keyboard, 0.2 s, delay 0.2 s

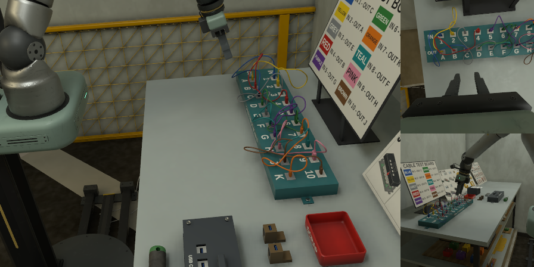R 49 474 1119, 28 96 2, 8 0 -100, 34. Camera 656, -3 55 83, 100 5 0

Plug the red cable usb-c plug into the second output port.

> a9 r5 s9 j4
